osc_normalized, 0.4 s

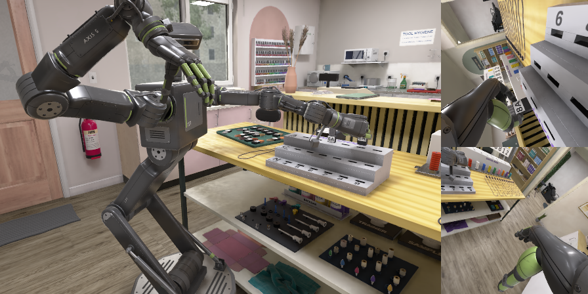R 290 -425 351, 0 0 -100, 100 0 0, 96, tips 15 -12 123, 21 106 124, 4 106 125, -13 107 122, -28 104 102. L 727 129 160, 41 81 -43, -89 46 1, 15, tips 16 -26 124, 15 -67 125, 7 -45 63, -10 -43 56, -22 -42 51. Base. Camera 582 -987 421, -34 90 -28, 94 35 -2

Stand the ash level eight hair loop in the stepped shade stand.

[0.000, 0.000, 0.000, 0.000, 0.000, 0.000, -1.00, 0.000, 0.000, 0.000, 0.000, 0.000, 0.000, 0.000, 0.000, 0.000, 0.000, 0.000, 0.000, 0.000, 0.000, 0.000, -0.011, 0.007, -0.062, 0.015, -0.008, -0.008, 0.99, 0.000, 0.000, 0.000, 0.000, 0.000, 0.000, 0.000, 0.000, 0.000, 0.000, 0.000, 0.000, 0.000, 0.000, 0.000, 0.000, 0.000, 0.000]
